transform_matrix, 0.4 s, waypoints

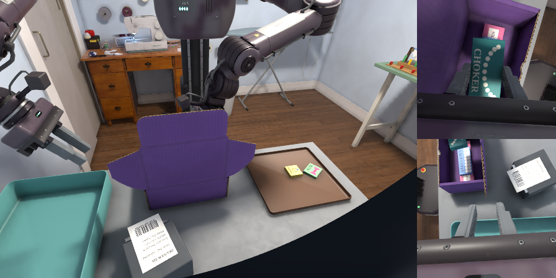R 625 -272 1060, -7 57 -82, 99 12 0, 30. L 517 -34 960, 12 -39 -91, -95 -30 0, 48. Base. Camera 1003 -33 1371, -79 8 -60, 9 100 1
right matrix: -0.101 0.992 -0.072 0.625 0.815 0.124 0.566 -0.272 0.571 -0.002 -0.821 1.060; gripper: 0.030
left matrix: 0.277 -0.954 0.119 0.517 -0.872 -0.301 -0.387 -0.034 0.405 0.004 -0.914 0.960; gripper: 0.048
base: 0.000 0.000 0.000

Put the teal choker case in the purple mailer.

right matrix: -0.101 0.992 -0.072 0.625 0.814 0.124 0.567 -0.272 0.572 -0.002 -0.820 1.060
left matrix: 0.159 -0.985 0.068 0.520 -0.899 -0.173 -0.402 -0.055 0.407 0.003 -0.913 0.905; gripper: 0.037
